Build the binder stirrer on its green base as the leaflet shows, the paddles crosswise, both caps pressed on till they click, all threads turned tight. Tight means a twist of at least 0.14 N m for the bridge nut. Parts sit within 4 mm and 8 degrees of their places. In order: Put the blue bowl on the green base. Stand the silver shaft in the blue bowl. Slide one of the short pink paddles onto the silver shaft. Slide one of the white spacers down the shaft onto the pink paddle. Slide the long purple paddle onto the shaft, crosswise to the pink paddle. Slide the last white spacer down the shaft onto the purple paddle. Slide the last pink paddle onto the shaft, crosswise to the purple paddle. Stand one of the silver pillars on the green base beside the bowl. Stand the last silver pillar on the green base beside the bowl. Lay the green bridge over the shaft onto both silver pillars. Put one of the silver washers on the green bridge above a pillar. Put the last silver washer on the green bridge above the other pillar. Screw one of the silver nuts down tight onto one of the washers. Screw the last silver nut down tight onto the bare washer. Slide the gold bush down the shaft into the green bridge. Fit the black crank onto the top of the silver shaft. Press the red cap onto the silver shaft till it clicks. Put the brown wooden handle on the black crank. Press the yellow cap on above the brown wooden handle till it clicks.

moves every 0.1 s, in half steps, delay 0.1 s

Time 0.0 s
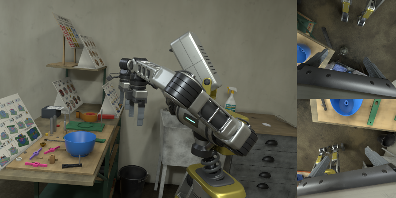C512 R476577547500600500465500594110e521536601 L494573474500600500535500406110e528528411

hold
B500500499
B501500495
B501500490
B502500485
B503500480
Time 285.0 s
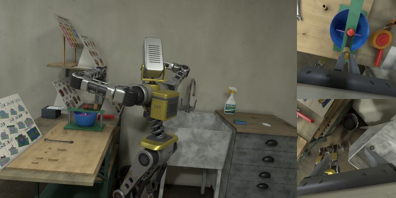C512 R505577728500600500556500583110e575536723 L417599645492600500497500600015e406553576

L500504500
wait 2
L499510502
L497516501
L498516499
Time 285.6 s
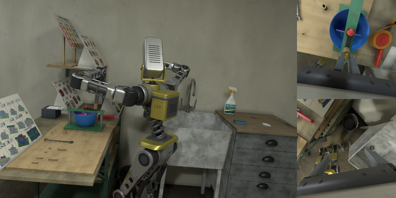C512 R505577728500600500556500583110e575536723 L417599646491600500497499600015e406554576

hold
L497516501
hold
L497514501
L498508499
L500502500
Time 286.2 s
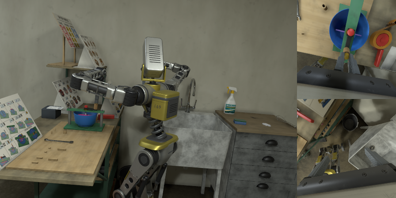C512 R505577728500600500556500583110e575536723 L417599645491600500497499600015e406554576

L500496500
L500490500
hold
hold
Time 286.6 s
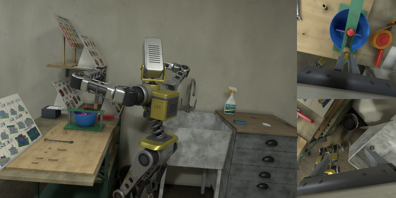C512 R504577728500600500556500583110e575536723 L417599645492600500497500600015e406553576

hold
L500498500
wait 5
L499504502
L499510502
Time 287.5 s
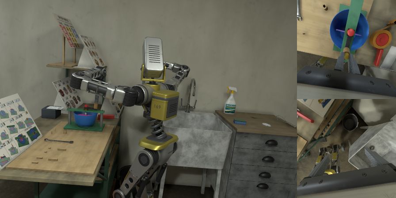C512 R505577728500600500556500583110e575536723 L417598645492600500497500600015e406553576

hold
hold
hold
L500500500500500500511
hold
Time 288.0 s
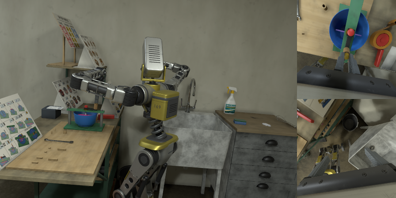C512 R505577728500600500556500583110e575536723 L417599646492600500497500600015e406554576

hold
hold
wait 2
L499482497
L499460497500500500503
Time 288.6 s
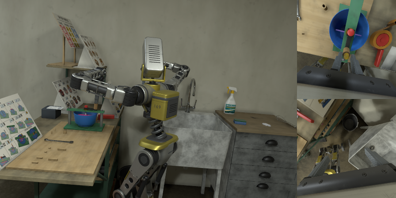C512 R505577728500600500556500583110e575536723 L417599646492600500496500600026e406554576

L500434493
L501418484500500500507e513450487
L499416466e521436466
L501430450500500500504e521448451
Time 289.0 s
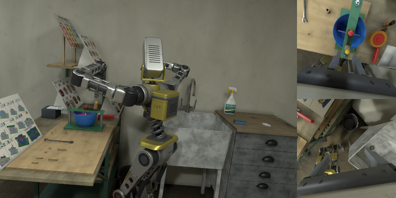C512 R505577728500600500556500583110e575536723 L417586644492600500496499600036e407547575

L501460450e517470451
L501488460e513482460
L501500477e507490476
hold
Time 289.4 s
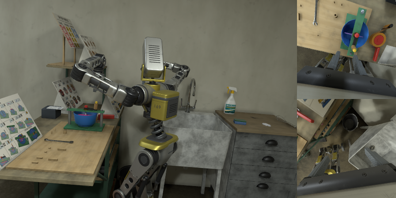C512 R505577728500600500556500583110e575536723 L417577634491600500497499600040e411539565

hold
hold
hold
hold
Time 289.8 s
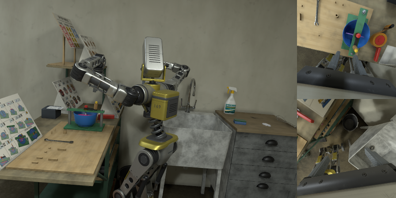C512 R505577728500600500556500583110e575536723 L417577633491600500497499600040e411538563

hold
hold
hold
hold
